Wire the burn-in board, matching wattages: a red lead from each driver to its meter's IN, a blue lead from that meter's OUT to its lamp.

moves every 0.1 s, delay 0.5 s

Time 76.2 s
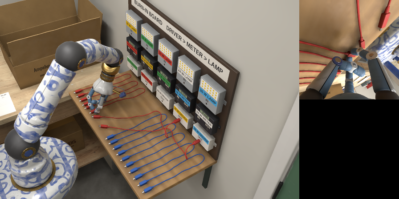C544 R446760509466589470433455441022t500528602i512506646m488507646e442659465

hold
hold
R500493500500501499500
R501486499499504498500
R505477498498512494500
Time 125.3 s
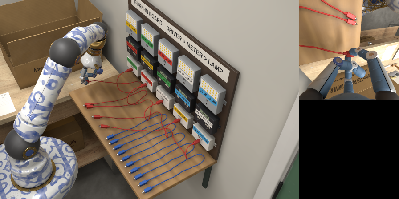C544 R436742534475596489404476511018t500528600i511502643m489502643e437657467

R546483476509549489500
R546485477512549490500
R547487477514548491500
R549489478517548492500
R550493480520547494500
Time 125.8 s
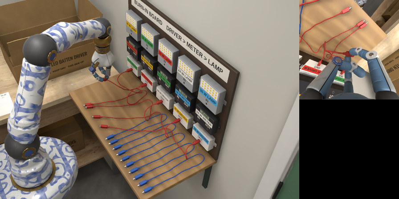C544 R459729522500600504444497583018t500528600i511502643m489502643e424644452

R549497483521545495500
R544501489521540496500
R536505495520534497500
R524507500515524498500
R513507502510515499500
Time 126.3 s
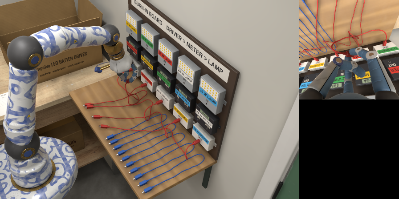C544 R484722511525595518526476593018t500528600i511502643m489502643e416640443

R505504503505507499500
hold
R500500501
hold
R500500500
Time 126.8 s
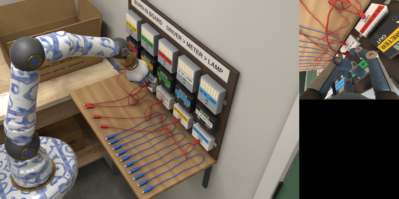C544 R503723508542587527570450551018t500528600i511502643m489502643e418640442

hold
R503500502501500500500
R509501505501499499500
R512502507501498499500
R510501507
R508500506497500497500
R506501506490500493500
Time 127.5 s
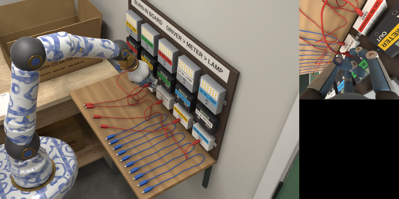C544 R504724508544585528572448547018t500528600i511502643m489502643e418641442

R506501505493500495500
R506501503503500502500
R506500499513500508500
R506500499516500510500
hold
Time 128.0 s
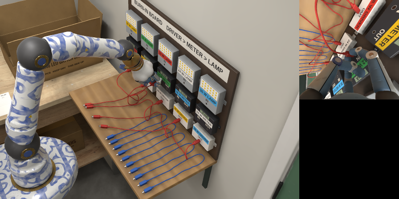C544 R508724511545585528570447548018t500528600i511502643m489502643e422642445

R503501502498500498500
R501501503492500494500
R501500503494500495500
hold
hold
